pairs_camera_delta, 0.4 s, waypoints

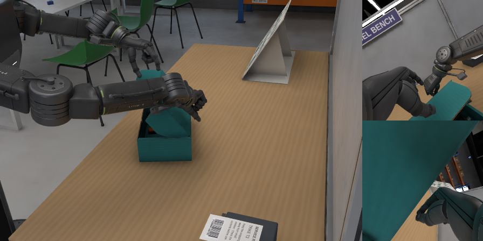R 49 -12 1171, 45 70 56, 4 -64 77, 0, tips 12 33 105, 15 41 105, 5 36 61, -8 34 54, -18 33 49. L -94 -145 1137, 35 93 15, -88 26 40, 33, tips 13 -8 105, 13 -71 106, 5 -36 62, -8 -34 55, -18 -33 50. Base. Camera 664, -4 -88 -48

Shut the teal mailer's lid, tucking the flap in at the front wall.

R: position x=+0 y=+18 z=+11 rotation rx=-0.5 ry=-0.2 rz=-0.2 thumb thumb_x=+1 thumb_y=+4 thumb_z=-1 index index_x=+0 index_y=+1 index_z=+0 middle middle_x=+0 middle_y=+0 middle_z=+0 ring ring_x=+0 ring_y=+0 ring_z=+0 little little_x=+1 little_y=+0 little_z=+0 | L: position x=+19 y=+18 z=-24 rotation rx=+3.2 ry=+2.6 rz=+1.4 grip=+1 thumb thumb_x=+0 thumb_y=+0 thumb_z=+0 index index_x=+0 index_y=+0 index_z=+0 middle middle_x=+0 middle_y=+0 middle_z=+0 ring ring_x=+0 ring_y=+0 ring_z=+0 little little_x=+0 little_y=+0 little_z=+0 | base forward=+0 left=+0 turn_left=+0.0
